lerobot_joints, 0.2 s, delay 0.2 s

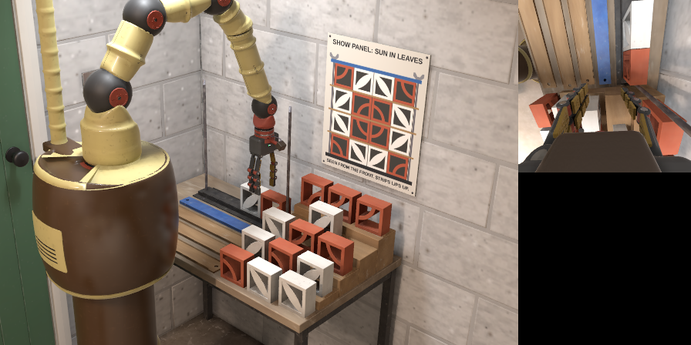R joints 3 33 38 87 1 21 -97, 580 -29 210, 1 0 -100, 100 4 1, 69. Torso joints 410. Base. Camera -917 -1638 1255, 61 67 -41, 74 -67 1
{"j1.pos": 3.3, "j2.pos": 33.5, "j3.pos": 37.9, "j4.pos": 86.8, "j5.pos": 1.0, "j6.pos": 20.9, "j7.pos": -96.7, "grip.pos": 52, "t1.pos": 409.7, "forward.pos": 0.0, "left.pos": 0.0, "turn_left.pos": 0.0}

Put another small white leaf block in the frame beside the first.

{"j1.pos": 13.0, "j2.pos": 30.7, "j3.pos": 38.3, "j4.pos": 89.3, "j5.pos": 0.1, "j6.pos": 21.1, "j7.pos": -106.4, "grip.pos": 52, "t1.pos": 409.7, "forward.pos": 0.2, "left.pos": -0.1, "turn_left.pos": 0.0}
